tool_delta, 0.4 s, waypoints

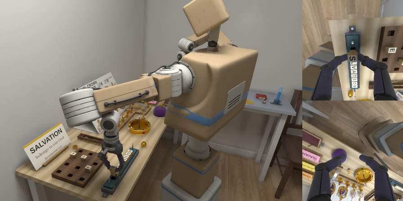R 213 506 1264, 0 100 0, 16 0 -99, 34, tips 0 -26 146, 0 25 147. L -136 633 665, 0 100 0, -94 0 33, 19, tips 0 18 145, 0 -18 146. Base. Camera 725, 2 42 91, 100 -4 0

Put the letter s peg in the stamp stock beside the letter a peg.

R500500500500500500499t500500500i500500500 L500500520500500498486t500474486i500538478 B500500500
